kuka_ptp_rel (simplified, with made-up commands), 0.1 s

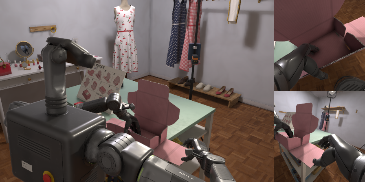R joints 0 80 -16 110 165 -16 -65, 460 -294 867, 28 65 -70, 86 15 49, 57, tips 15 11 124, 21 83 125, 4 83 125, -12 84 122, -28 86 109. L joints 64 24 -61 101 50 -84 60, 496 13 833, -25 -22 -94, -96 16 22, 96, tips 15 8 123, 21 -104 125, 4 -105 125, -13 -102 122, -28 -102 103. Torso joints 228. Base. Camera -402 -549 1516, 80 47 -37, 51 -86 0

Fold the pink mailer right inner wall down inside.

R: PTP_REL {A1 -4.41, A2 -5.01, A3 5.84, A4 -0.59, A5 -4.15, A6 -3.13, A7 -2.07}
R: GRIP(56.7)
L: PTP_REL {A1 -0.15, A2 -0.01, A3 -0.07, A4 -0.14, A5 -0.07, A6 0.17, A7 -0.07}
L: GRIP(95.4)
SET_torso({t1 1.1})
